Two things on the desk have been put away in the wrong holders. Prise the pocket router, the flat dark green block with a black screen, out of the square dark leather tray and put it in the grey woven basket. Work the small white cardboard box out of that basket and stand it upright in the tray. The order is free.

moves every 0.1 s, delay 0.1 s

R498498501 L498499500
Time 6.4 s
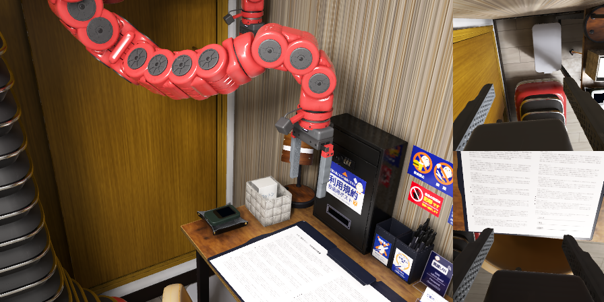C527 R547630457500600500550500413080e498567464 L524611608500600500549500413080e475538600

R499503507500500499500e499507499
R500511518501500498493e497516497
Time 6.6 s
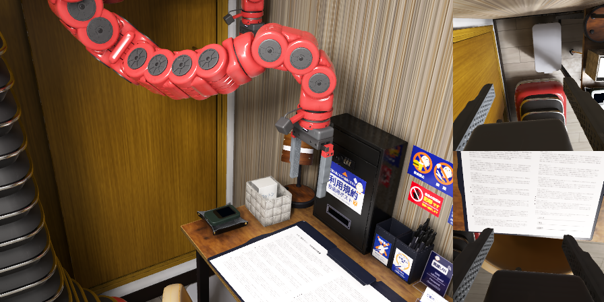C527 R547630457500600500550500413080e498567464 L524611609500600500549500413080e475538600

R499520534502501496500e492526496
R498526548503501494496e489531500
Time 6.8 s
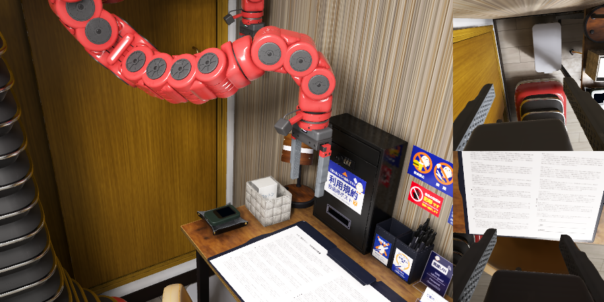C527 R547633461502600500549499413073e497571463 L524611609500600500550500413080e475537600

R495530559504501494500e487533506
R493530564504501494496
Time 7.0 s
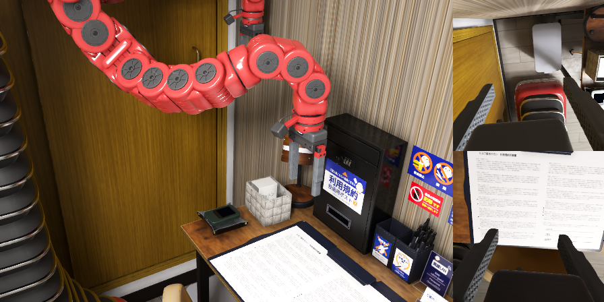C527 R547637468504600501549499413069e496574463 L524611608500600500550500413080e475537600

R491530566504501494500
R490528567504502494495
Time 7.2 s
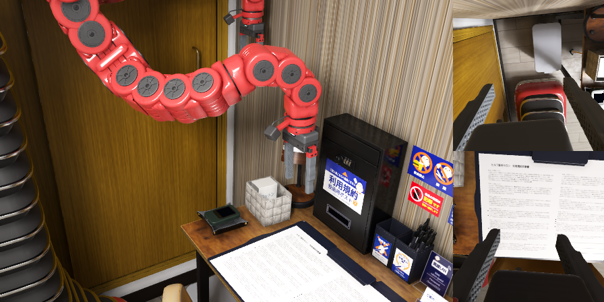C527 R546642478507600503548499412065e494580464 L524611609500600500550500413080e475537600

R487528567504502494500e486524523
R486527566504502494496e486522525
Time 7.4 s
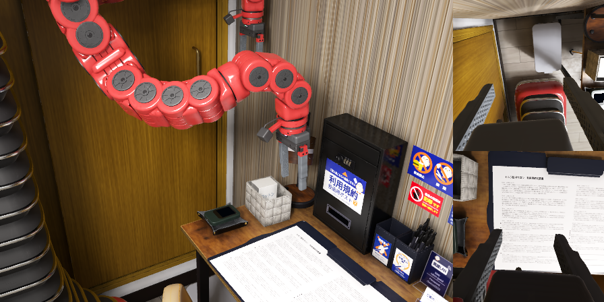C527 R544647489511599505547499412060e491585468 L524611609500600500549500413080e475537600

R486526566504501493500e487520527 L497498500
R486526566504501493500
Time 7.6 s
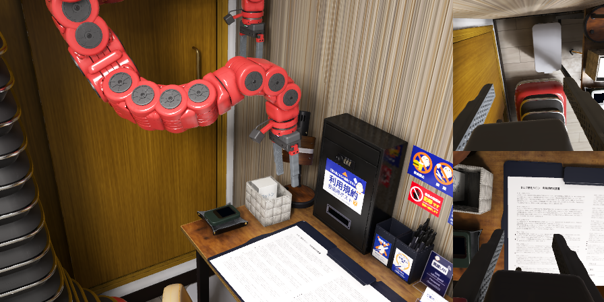C527 R542652500515599507546499411056e489588472 L524611609500600500549500413080e475537600

R487525566504502493500
R485526565504502493500
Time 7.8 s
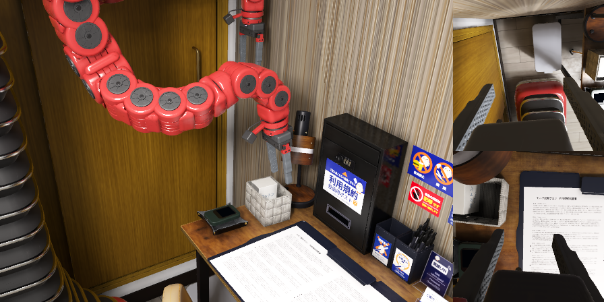C527 R540656511519598509546499411056e487592477 L524611608500600500549500413080e475537600

R486525564504502492500
R486525562504501492500 L498499500
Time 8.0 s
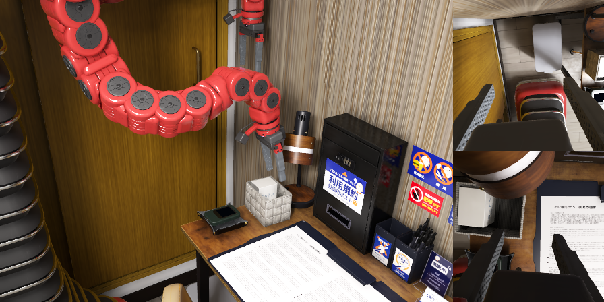C527 R538661523522597510544499410056e485596482 L524611609500600500549500413080e475537600

R487523554504501493500
R490519543503501494500
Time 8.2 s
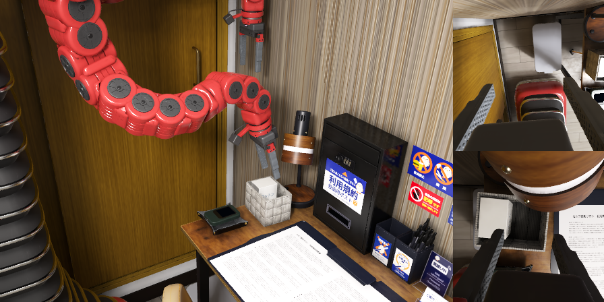C527 R536665533527596512544499410056e482600488 L524611609500600500549500413080e475537600

R493513528502501496500
hold
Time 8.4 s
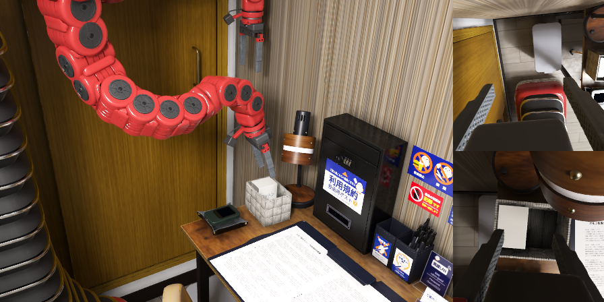C527 R534669540530595514543500410056e480603494 L524611609500600500550500413080e475537600

R498501505501500499500
hold
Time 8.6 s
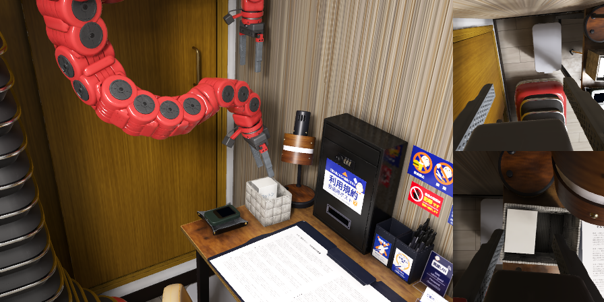C527 R534670542531594514543499410056e479605496 L524611609500600500549500413080e475537600

hold
hold
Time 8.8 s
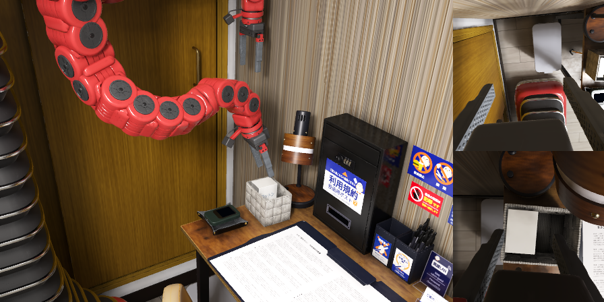C527 R534670542531594515543500410056e478605496 L524611609500600500550500413080e475537600

hold
hold
R499498499
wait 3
R502508500
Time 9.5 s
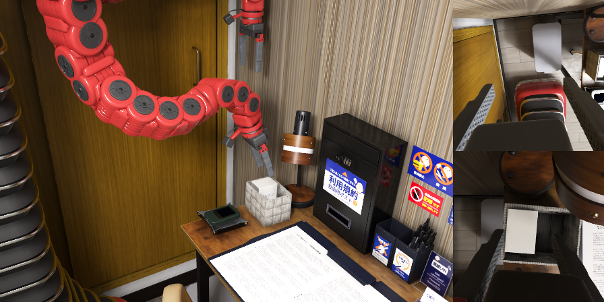C527 R534670542531594515543500410056e478605496 L524611609500600500549500413080e475537600

R505518500
R508526501
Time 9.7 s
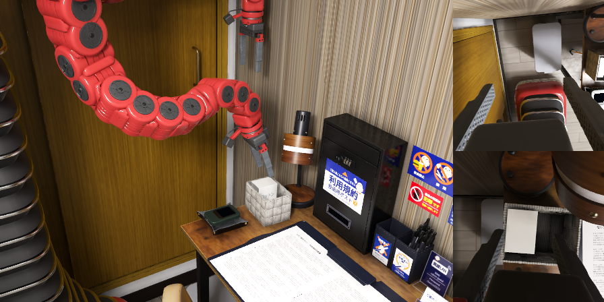C527 R534670542531594515543500410056e478605496 L524611609500600500549500413080e475537600

R508527502
R506522501 L498499500
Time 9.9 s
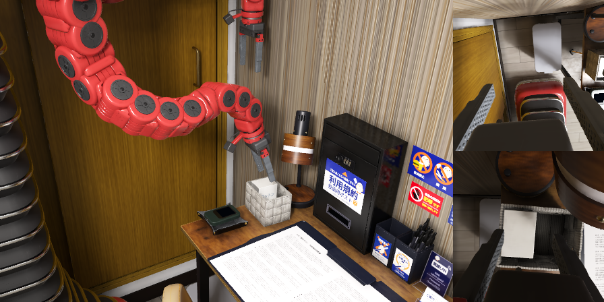C527 R535675542530594514543500410056e479607497 L524611609500600500549500413080e475537600

R503514500
R501507500
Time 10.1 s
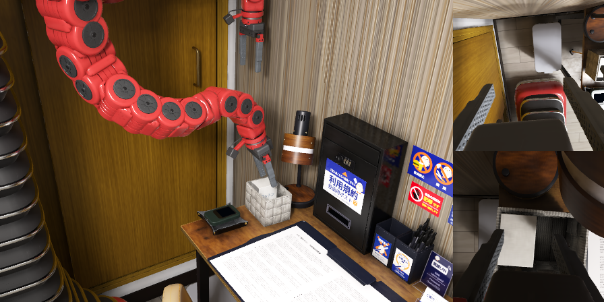C527 R537679543530594514543500410056e479608499 L524611609500600500549500413080e475537600

R499502499
R500500496
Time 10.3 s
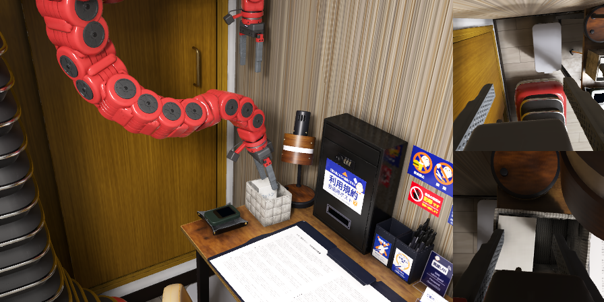C527 R537681543531594515543500410056e479609500 L524611609500600500549500413080e475537600

R501500493
R502500490
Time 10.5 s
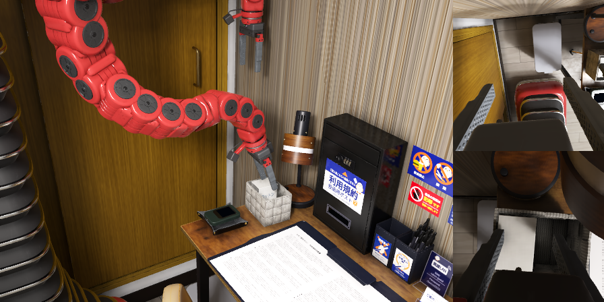C527 R537681543531594515543500410056e478609500 L523611609500600500550500413080e475537600

R502500490
R502500489
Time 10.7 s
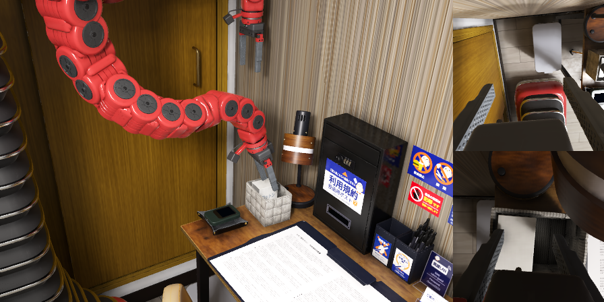C527 R538681541531594515543500410056e479609499 L523611609500600500550500413080e475537600

R503500489
R503500489
